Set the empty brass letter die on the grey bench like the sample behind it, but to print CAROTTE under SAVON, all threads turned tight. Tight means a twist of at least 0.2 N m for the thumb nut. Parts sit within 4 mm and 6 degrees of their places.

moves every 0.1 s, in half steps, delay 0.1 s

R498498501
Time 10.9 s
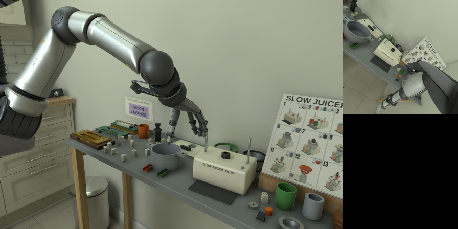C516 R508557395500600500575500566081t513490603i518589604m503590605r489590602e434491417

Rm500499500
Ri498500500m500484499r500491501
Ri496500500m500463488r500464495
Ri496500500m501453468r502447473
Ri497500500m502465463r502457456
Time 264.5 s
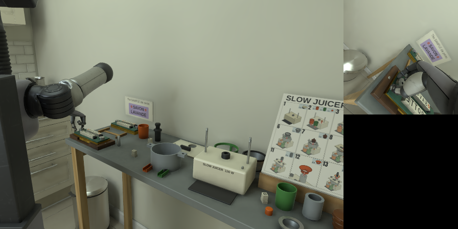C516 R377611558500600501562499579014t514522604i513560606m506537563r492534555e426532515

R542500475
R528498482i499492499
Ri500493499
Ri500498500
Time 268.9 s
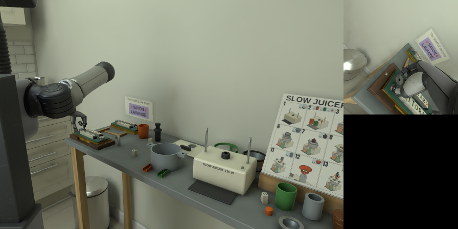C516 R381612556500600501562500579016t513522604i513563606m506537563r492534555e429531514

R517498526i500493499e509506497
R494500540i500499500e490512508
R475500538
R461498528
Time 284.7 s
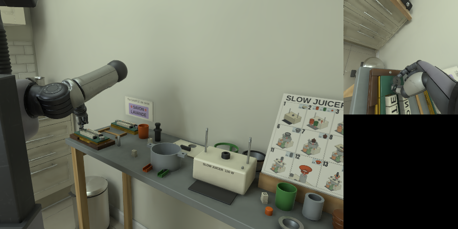C516 R381612558500600500488500599010t512524604i513555605m506537557r492534551e442529506

Rr500500498
R497498499500504500500
R497498499502516499500m500500498r500501498
R497498499502528499500
R499498498500538500500
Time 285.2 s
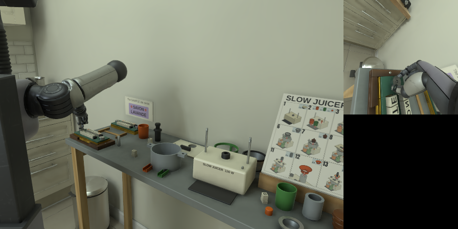C516 R380612558500600500496500600010t511524604i513555605m506537554r492535548e441529507

R499498498500542500500t507532485m500501498r500501499
R499498498500544500500e476508516
R499498498500544500500
R499498498500542500500
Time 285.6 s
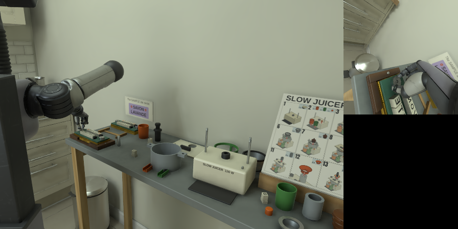C516 R380612558500600500522500598010t510524604i514555605m506538553r492536547e436530510

R499498498500542500500
R499498498499536498500
R499498498499532498500t510532485r500500499
R499498498500522500500
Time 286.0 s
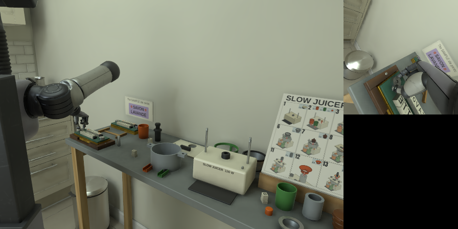C516 R380612558500600500543500590010t509524604i514555605m506538553r492536547e432530512

R499498498500516500500
R499498498500510500500
R499498498502510499500
R499498498502508499500
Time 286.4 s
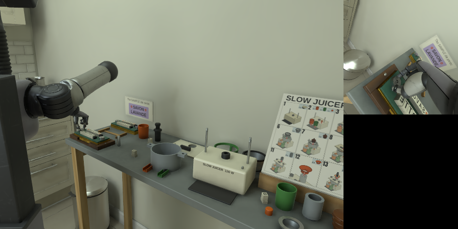C516 R380612558500600500550500587010t510524604i514555605m506538553r492536547e430531513

R499498498500508500500
R499498498500510500500t512532485i505471486
R499498498500510500500
R499498498500510500500
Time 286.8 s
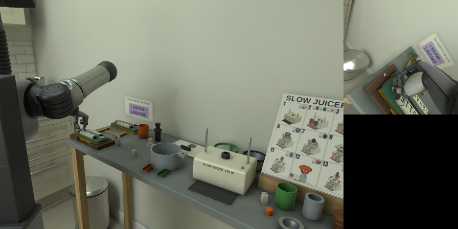C516 R380612558500600500554500584011t512523604i513555605m506538553r492536547e429531514

R499498498500510500500
R497498499500510500500
R497498499500510500500
R497498499500510500500
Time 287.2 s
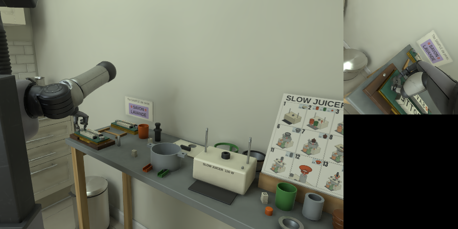C516 R381612558500600500559500581011t512523604i513555605m506538553r492536547e428531514

R497498499500510500500
R499498498500510500500e497508503
R499498498500510500500
R499498498500510500500
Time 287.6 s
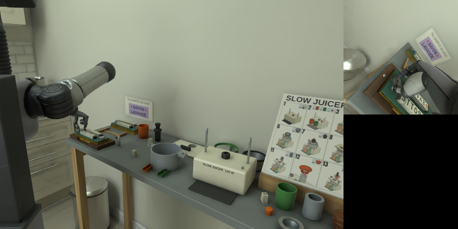C516 R381612558500600500563500578010t513523604i513555605m506538553r492536547e427532515

R497498499502510499500
R497498499501514497500
R497498499499520498500
R497498499500526500500
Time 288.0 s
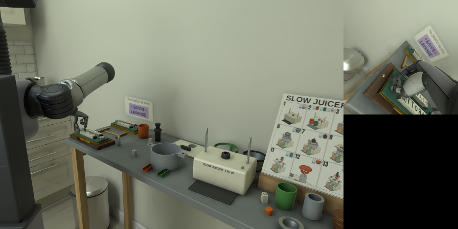C516 R381612558500600500569500573011t512523604i513555605m506538553r492536547e426532515

R497498499500526500500
R499498498500500500500
R499498498500490500500
hold
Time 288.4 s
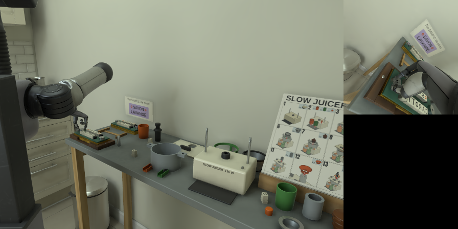C516 R381612558500600500572500570011t513523604i513555605m506538553r492536547e425532516

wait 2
Rt507529487i505474488
Rt503514496i502488496
Rt500499500i500501500
Rt500498500i500502500
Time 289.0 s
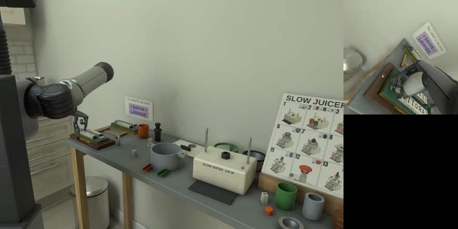C516 R381612558500600500571500571012t513522604i513556605m506538553r492536547e425532515

Rt501497500i500502500
Rt501497500i500503500
Rt500494500i500505500m500499503r500499503
Rt499496500i500504500m500499505r500498505
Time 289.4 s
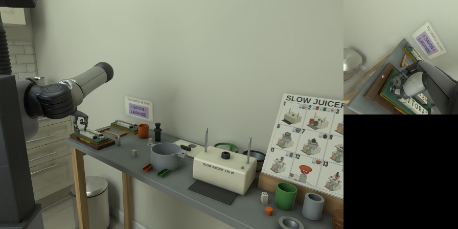C516 R380612558500600500571500570018t514518604i513560605m506538553r492536547e425532515

Ri500502500r500498507
Rm499500505
Rm499500505r500500504
Rt500501500
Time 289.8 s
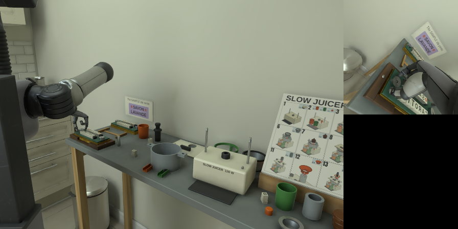C516 R381612558500600500571500570021t513516604i513562605m505537560r492534554e425532516

Rm500500502
Rm500500501
hold
R497498499500490500500m500500501
R497498499500478500500
R497498499500458500500
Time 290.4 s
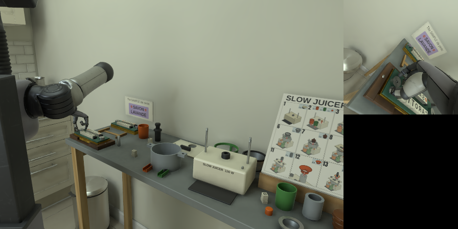C516 R380612558500600500569500572020t513517604i513562605m505537562r492534555e426531515

R499498498500440500500e542492480
R499500498500426500500
R499500498500418500500
R499498498500416500500
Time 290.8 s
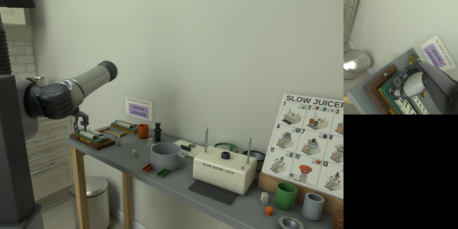C516 R380612558500600500538500592020t513517604i513562605m505537562r492534555e434530511

R499498498500422500500e554498467
R497498499502436499500
R498498501502452499500
R498498501500470500500
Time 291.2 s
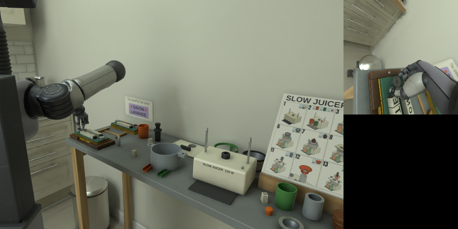C516 R380612558500600500494500600020t513517604i513562605m505537562r492534555e441529506

hold
hold
hold
Rt500501500
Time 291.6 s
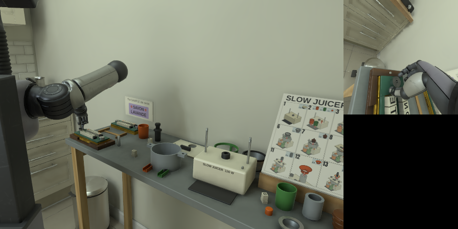C516 R381612558500600500484500599020t513517604i513562605m505537562r492534555e442529506

Rt500505500i500496500
hold
Rt500504500i500496500
Rt500501500i500496500
Rt500499500i500496500
Ri500496500
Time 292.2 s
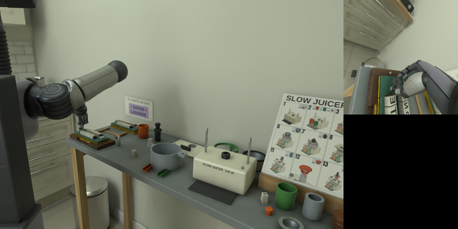C516 R381612558500600500485500599014t513520605i513556605m505537562r492534555e442529506

Ri500496500
Rt500509498i501493498
Rt502522493i503481493m500500498r500500498
Rt503533486i505471485m500500497
Rt504533486i506470485r500500497
Ri506470484m500500497
Rr500500498
Rt504532485m500500497r500500498
Rr500500498
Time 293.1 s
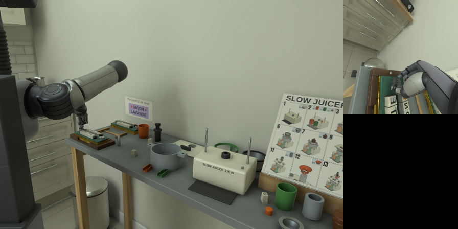C516 R380612558500600500485500599010t513523604i513554605m505537557r492534551e442529506

hold
R497498499500506500500m500500498r500500498
R497498499500516500500
R497498499500522500500
R497498499502526499500m500500498r500501498
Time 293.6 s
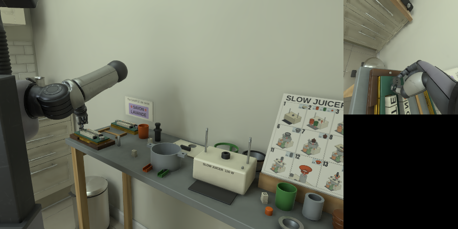C516 R380612558500600500490500599010t512523604i513554605m505537555r492534549e441529506

R499498498502526499500
R499498498500526500500
R499498498500526500500
R499498498500526500500t509532485i506470485m500501499r500501500
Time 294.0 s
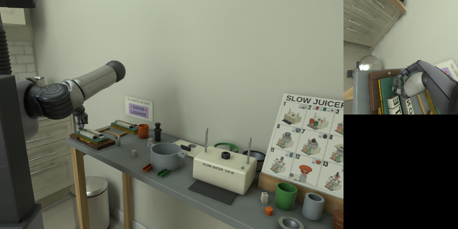C516 R380612558500600500505500600009t508523604i513554605m505537553r492535547e439529508

R501498497500526500500
R501498497499526498500
R499498498499522498500t512532486
R499498498499518498500
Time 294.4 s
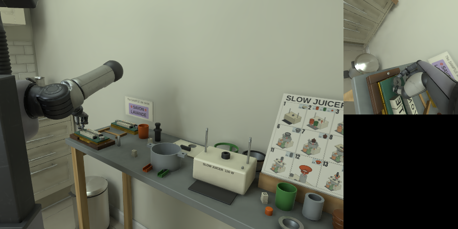C516 R380612558500600500520500598009t506524603i514554605m505538552r492536547e436529510

R501498497500512500500
R501498497500510500500t515532485
R501498497500510500500
R501498497500510500500e497504503
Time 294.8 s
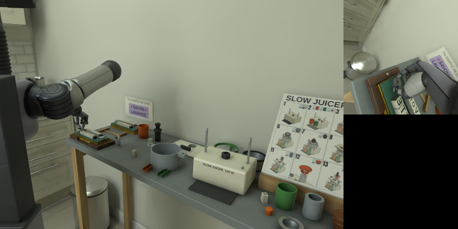C516 R380612558500600500527500596009t506524603i515553605m505538552r492536547e434529511

R501498497500510500500t516533484i504471485e499510504
R499498498500500500500e500500500
Rt518533484
hold
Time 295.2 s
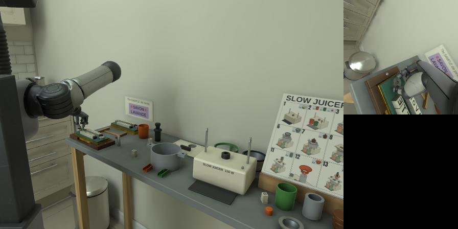C516 R380612558500600500529500596009t506524603i515553605m505538552r492536547e434530511

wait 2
Rt516531486i504472486
Rt509515496i501487496
Rt500499500i500501500
Rt500498500i500502500
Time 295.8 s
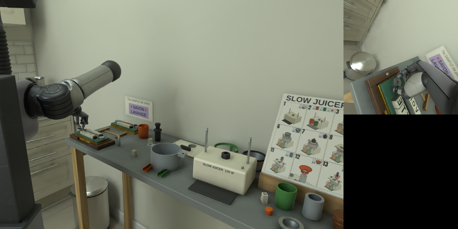C516 R380612558500600500528500596011t506523603i515554605m505538552r492536547e434530511

Rt501497500i500503500
Rt501497500i500503500
Rt503493500i499506500m500499503r500499503
Rt504495501i498506500m500500505r500498505
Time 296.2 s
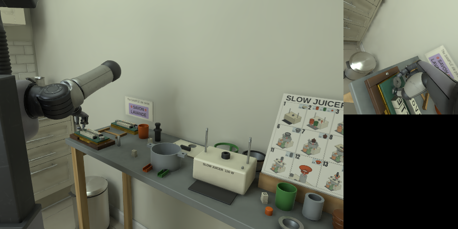C516 R380612558500600500529500596017t507518603i515559605m505537553r492536548e434530511

Rt505498501i498503500m500500505r500498505
Rm500500505r500499505
Rm500500504
Rt502501500m500499504
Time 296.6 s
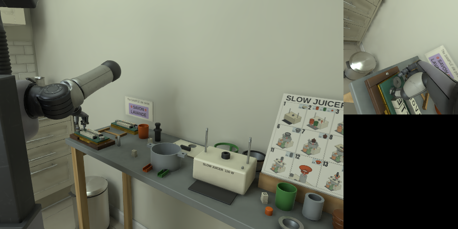C516 R380612558500600500529500596021t511516604i513562605m505537560r492534554e434530511

Rr500500501
hold
Rt501499500i500502500
R499482498500498500500
R501462497500496500500t500499500
R508456491500478500500
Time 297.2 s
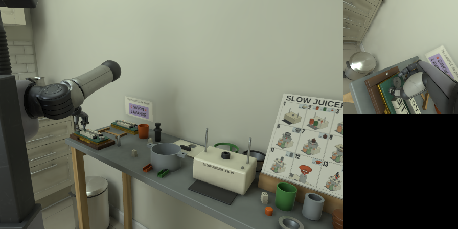C516 R380610558500600500529500596022t513516604i513564605m505536562r492534555e435528510

R519470481500452500500
R531488473500428500500
R536494469500416500500
R537498466500412500500
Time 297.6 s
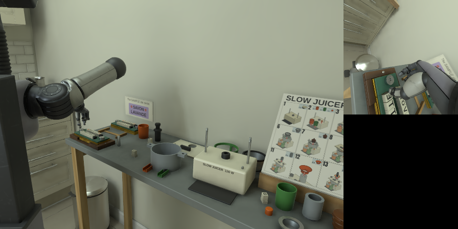C516 R384606555500600500499500600022t513516604i513564605m505536562r492534555e447526501

R537498466500412500500e569504428
R533498468500418500500
R529496473500426500500
R525496479500436500500
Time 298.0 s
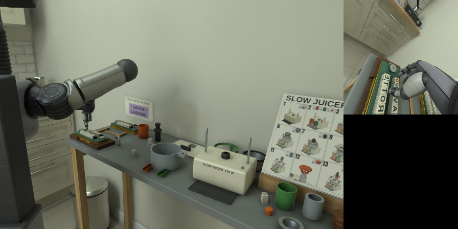C516 R391606549500600499449501586022t513516604i513564605m505536562r492534555e456526490

R524496484502440499500e513490475
R523498482502440499500
R525498479502440499500
R527498474500432500500
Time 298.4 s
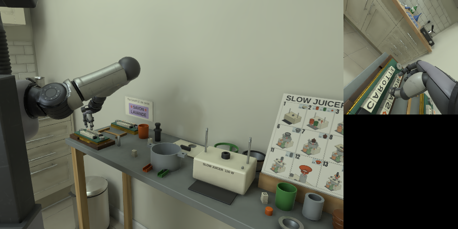C516 R396605546500600500421500562022t513516604i513564605m505536562r492534555e461528485

R532496470500422500500
R534496470500412500500
R535496467500408500500
R535496467500408500500
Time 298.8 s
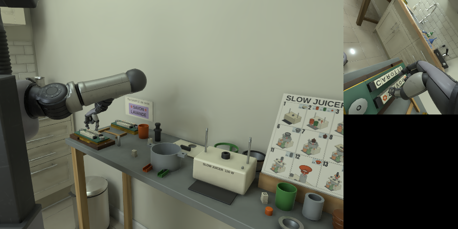C516 R402605541500600500402500519022t513516604i513564605m505536562r492534555e464537483

R536498469500410500500
R536498469500410500500
R536498469500410500500
R536496469500414500500
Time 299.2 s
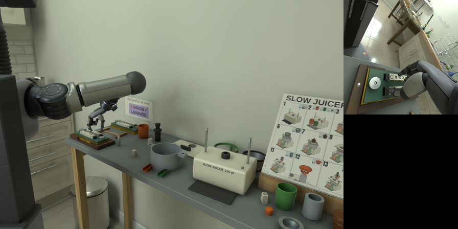C516 R409605536500600500406500465022t513516604i513564605m505536562r492534555e462537486

R532498470500420500500
R526502477499436498500e489504518
R518508484499454498500
R509508490499474498500
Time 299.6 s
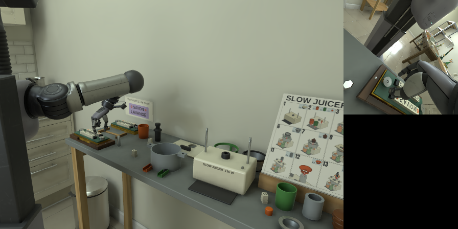C516 R414605531500600500432500427022t513516604i513564605m505536562r492534555e460538489

hold
hold
hold
hold
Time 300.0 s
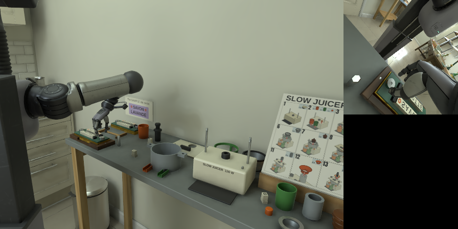C516 R415606530500600500438500422022t513516604i513564605m505536562r492534555e460538490

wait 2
R497502499500488500500t500501500i500499500
R497504499500472500500t500507499i500494499
R498506501500452500500t500501500i500498500
R498508501500436500500t500506499i500495499
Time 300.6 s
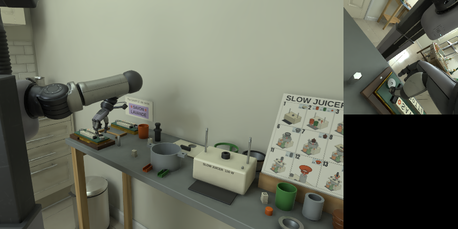C516 R415607530500600500449500414017t513519604i513560605m505536562r492534555e458537493

R498510501500424500500t500497501i500502501
R499510498500420500500
R499510498500428500500
R499508498500442500500t500499500
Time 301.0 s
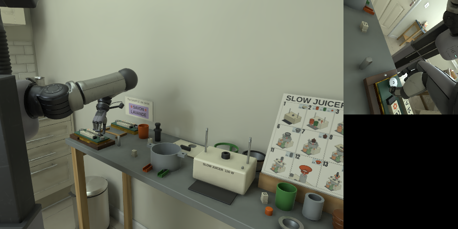C516 R415609531500600500493500400020t513517605i513562606m505536562r492534555e452536499

R497514499500462500500
R497520499499480498500
R499518498
R499508498502498499500
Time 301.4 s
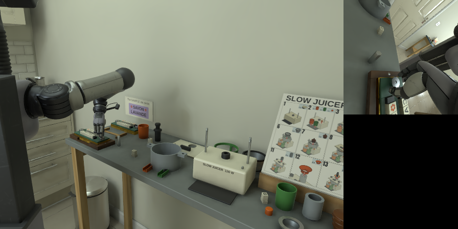C516 R415612530500600499511499401020t513517605i513562606m505536562r492534555e450536502

hold
R497498499
R497498499500500500500
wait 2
Rt500506500i500494500
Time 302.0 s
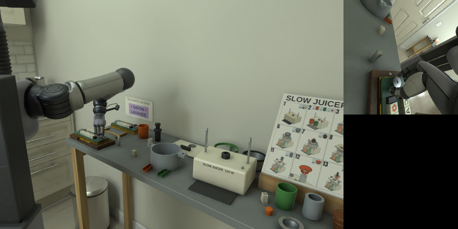C516 R415612530500600500511500401020t513517605i513562606m505536562r492534555e450536502

hold
Rt500506500i500494500
Rt500501500i500494500
Ri500494500
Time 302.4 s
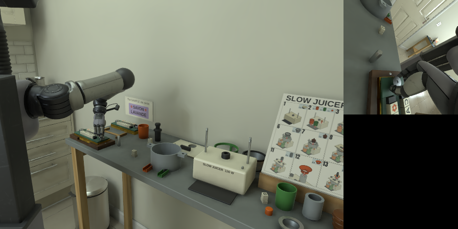C516 R415612530500600500511500401013t513521605i513556606m505536562r492534555e450536502

Rt501508498i501492498
Rt502522493i503480492m500500498r500501498
R498500501t503533486i505470485m500500497r500500497
Rt504535484i506469483
Rt504535484i506468483m500500497r500500498
Rr500500498
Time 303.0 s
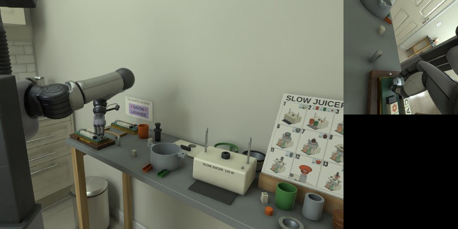C516 R415612530500600500511500401009t512523604i513554605m505536558r492534552e450536502

Rm500500497r500500498
Rr500500498
hold
R497498499500504500500m500500498r500500498
R497498499500514500500
R498498501500522500500
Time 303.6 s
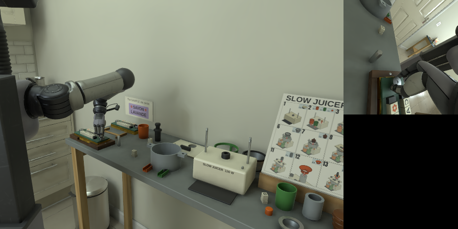C516 R415612530500600500509500400009t512523604i513554605m505536555r492534549e450536501

R497498499500524500500m500501498r500501499e510510492
R497498499500524500500
R497498499500526500500
R497498499500526500500t508535484r500501499
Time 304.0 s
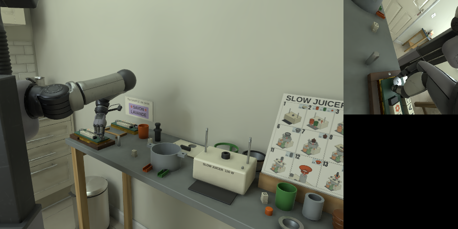C516 R416612530500600500494500400010t509523604i514554605m505537553r492535548e452538500

R496498499500526500500
R496498499500526500500
R496498499502526499500t511535484
R496498499502524499500
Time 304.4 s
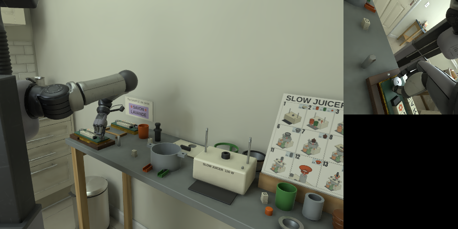C516 R416612530500600500478500402009t507524604i514554605m505537553r492536547e454538498

R496498499500518500500
R496498501500514500500t514535484
R494498502500510500500
R494498500500510500500t516535483
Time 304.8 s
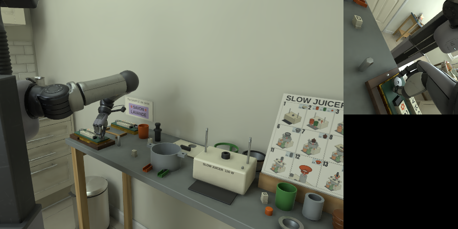C516 R416612530500600500470500405009t506524604i515553605m505537553r492536547e455538497

R494498502500510500500
R496498501500510500500
R496498501502510499500t518535483
R496498499502510499500
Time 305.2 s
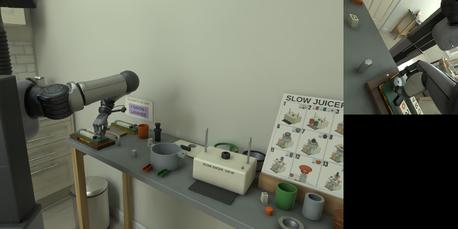C516 R416612530500600500465500406009t506524604i515553605m505537553r492536547e455538497

R496498501502510499500
R496498501500510500500
R496498501500512500500t518536482i505469483
R496498501500512500500
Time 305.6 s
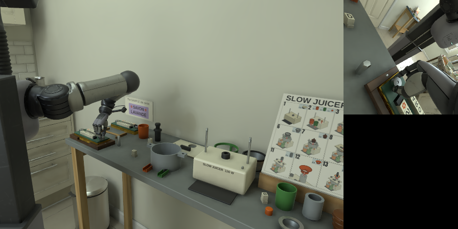C516 R415612530500600500460500408010t509523604i514554605m505537553r492536547e456538496

R498498501500510500500
R498498501501510502500
R496498501501510502500
R498498501500498500500
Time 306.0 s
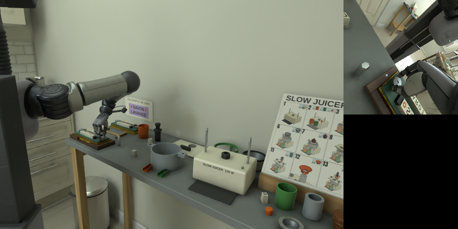C516 R415612530500600500456500410010t509523604i514554605m505537553r492536547e456539495

Rt517536481i506469484
hold
hold
hold
